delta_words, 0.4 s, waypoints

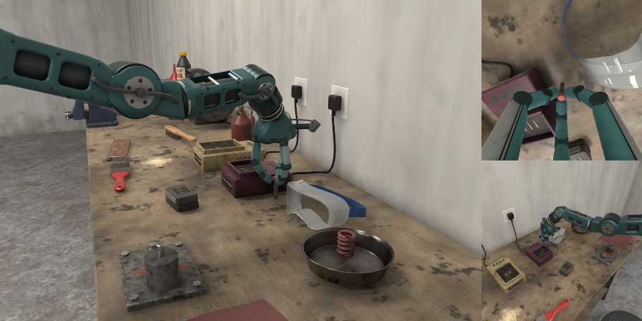R 78 335 940, 5 100 4, -55 6 -83, 12, tips 0 -14 152, 12 7 152, -12 7 152. Camera 393, 0 30 95, 100 1 0

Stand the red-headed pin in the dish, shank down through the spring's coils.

R right 6 up 70 near 15 tipaway 1 cw 1 close 12t500505498i494496497m507495496
